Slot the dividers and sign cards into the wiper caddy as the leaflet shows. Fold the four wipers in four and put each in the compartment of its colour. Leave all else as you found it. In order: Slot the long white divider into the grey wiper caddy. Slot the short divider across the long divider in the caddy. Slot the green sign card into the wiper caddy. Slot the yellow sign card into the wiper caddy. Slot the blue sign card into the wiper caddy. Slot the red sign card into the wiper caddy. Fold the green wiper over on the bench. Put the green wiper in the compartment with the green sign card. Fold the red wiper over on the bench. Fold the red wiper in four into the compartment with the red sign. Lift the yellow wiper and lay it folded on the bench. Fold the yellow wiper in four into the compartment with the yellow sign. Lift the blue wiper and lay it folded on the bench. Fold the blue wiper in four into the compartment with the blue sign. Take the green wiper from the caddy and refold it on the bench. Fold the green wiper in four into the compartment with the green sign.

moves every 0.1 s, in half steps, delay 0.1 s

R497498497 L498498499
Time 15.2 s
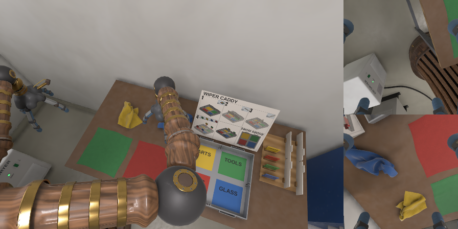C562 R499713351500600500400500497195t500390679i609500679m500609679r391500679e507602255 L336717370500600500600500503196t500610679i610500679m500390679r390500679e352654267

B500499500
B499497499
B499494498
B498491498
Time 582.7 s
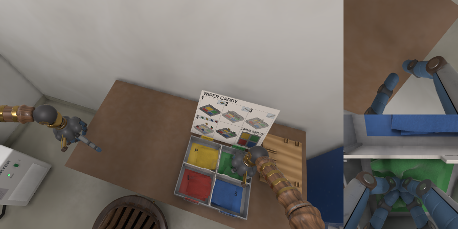C562 R599768303500600500455500589004t500487676i504499677m499511676r485499673e592635219 L384735340505600508443509418017t500518679i646500658m500482679r354500657e286626311

R496476501e505484505
R496476501e505486503
R498476500e503490505
R497476503e503488503
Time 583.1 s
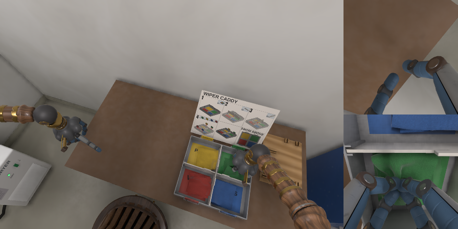C562 R599763303500600500455500589004t500487676i504499677m499511676r485499673e593631218 L384735341505600508443509418017t500518679i646500658m500482679r354500657e286625311

R496478501e503488503
R498478500
R498478500
R496480501
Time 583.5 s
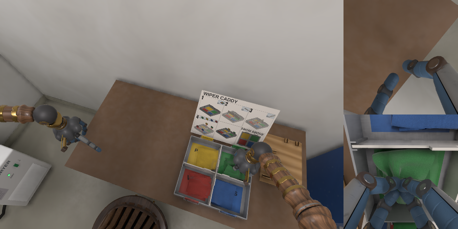C562 R598759304500600500455500589004t500487676i504499677m499511676r485499673e594628218 L384735340505600508443509418017t500518679i646500658m500482679r354500657e286625311

R496486501
R498492500
hold
hold
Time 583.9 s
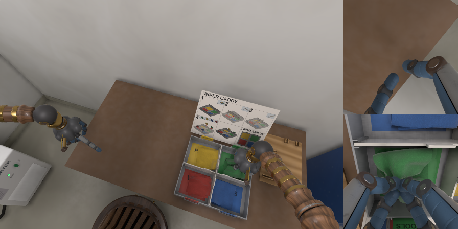C562 R598757304500600500455500589004t500487676i504499677m499511676r485499673e594627217 L384735341505600508443509418017t500518679i646500658m500482679r354500657e286625311

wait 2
R498490499 L500498498500498498500t500506500m500495500
R498480499
R498464499 L502496500497500495500
R498450499 L504494501496500491500
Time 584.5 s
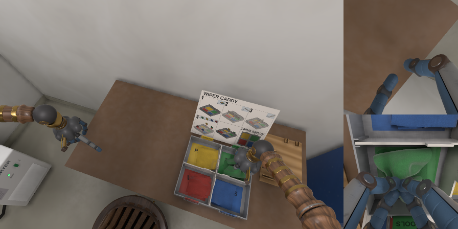C562 R598754304500600500455500589004t500487676i504499677m499511676r485499673e595625216 L384735340506600507444509418026t500523679i646500658m500478678r354500657e285625311

R498440500e509460496 L507494503493500487500
R496434501e509456496 L509492502492500485500
R496430501e508458498 L509490504492498483500
R496430501e507456494 L511490504492498481500
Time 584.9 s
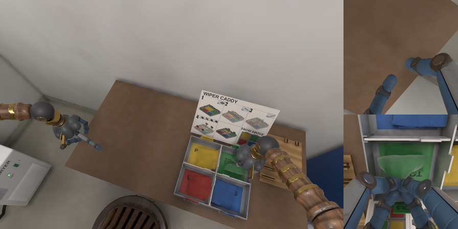C562 R598740305500600501455500589004t500487676i504499677m499511676r485499673e597615214 L386733341516599502445510417027t500524679i646500658m500477679r354500657e283625307

R496430501 L513490503490500482500
R496430501 L513490503490500482500
R498430500 L511490504490498482500
R496430501e503456495 L513490503492498481500
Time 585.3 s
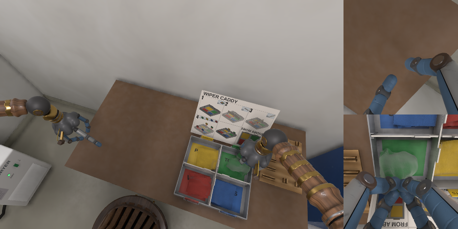C562 R597725305500600501455500589004t500487676i504499677m499511676r485499673e598606211 L390731342529595494448511416027t500524679i646500658m500477679r354500657e281626304

R496430501e502456500 L511490504492498481500e495510487
R496430501e501460498 L511490504489498480500e497510488
R498430500e500460498 L511492504489498480500e499520486
R494432501e499460496 L513492501490500482500
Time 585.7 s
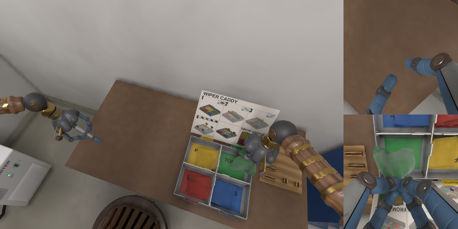C562 R597709306500600501455500589004t500487676i504499677m499511676r485499673e599595209 L393729343543590488451512414027t500524679i646500658m500477679r354500657e279629300

R488432503e499464502 L513490501492500481500
R479436505e497464507 L513490503492498481500
R465444508 L513492503490498482500
R453452511 L511492504490498482500
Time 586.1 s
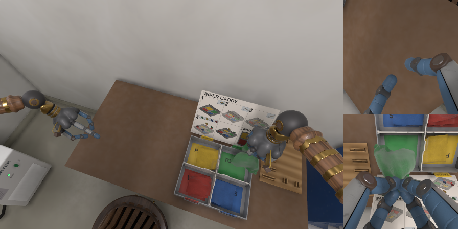C562 R593695307500600501455500589004t500487676i504499677m499511676r485499673e598587209 L397727344555582482453512413027t500524679i646500658m500477679r354500657e279635296

R444462513 L513492503492498481500
R438472515e498484527 L513492503492500481500
R436476515e497484531 L513492501490500482500
R436478515e497486531 L513490503490498482500
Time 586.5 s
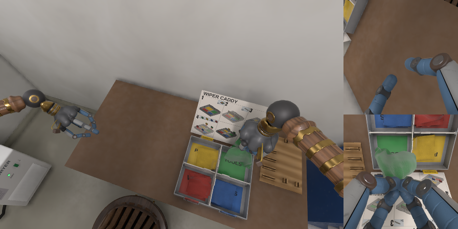C562 R580687310500600500455500589004t500487676i504499677m499511676r485499673e597582213 L400724345566572477455512411027t500524679i646500658m500477679r354500657e281643293

R436478515e496490536 L513490503490498482500
R435478513e496488534 L513492503490498482500
R435478513e496490534 L515492501492498481500
R436478515e495490538 L515490501492498481500
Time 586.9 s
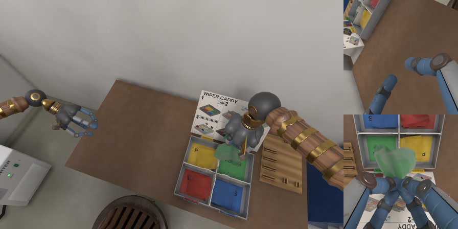C562 R566683314500600500455500589004t500487676i504499677m499511676r485499673e596579219 L404722346575560472458511410027t500524679i646500658m500477679r354500657e284651290

R435478513e493490541 L513492501490498482500
R435478513e493492541 L515492503490500482500
R436478515e492492543 L515490503490500482500
R438478515e490488544 L515492503490498482500
